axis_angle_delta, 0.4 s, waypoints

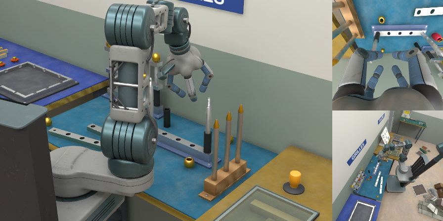R 490 -147 1045, 34 -9 -93, 82 51 26, 41, tips 0 -30 158, 30 0 157, 0 30 157, -30 0 157. Base. Camera -829 -721 1709, 80 40 -45, 45 -90 -1

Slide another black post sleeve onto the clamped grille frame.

position: 12.5 8.1 -7.5; rotation: 0.34 0.51 -0.79 21.0; thumb: 0.0 0.0 0.0; index: 0.0 0.0 0.0; middle: 0.0 0.1 0.0; ring: 0.0 0.0 0.0
base: 0.0 0.0 0.0
